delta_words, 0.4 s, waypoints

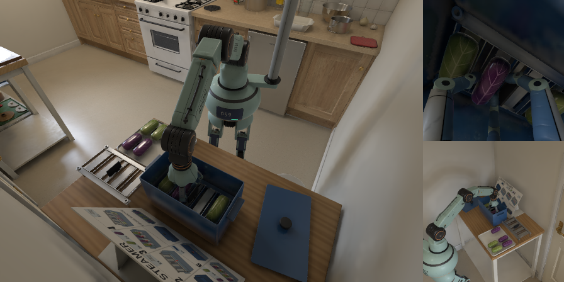R -89 665 402, -2 100 3, 85 3 -53, 45, tips 0 -33 146, 25 16 145, -25 16 146. Base. Camera 750, 0 72 69, 100 0 0

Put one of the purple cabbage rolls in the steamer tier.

R down 2 tipaway 0 open 7t500495500i504502500m495503500 B500500500
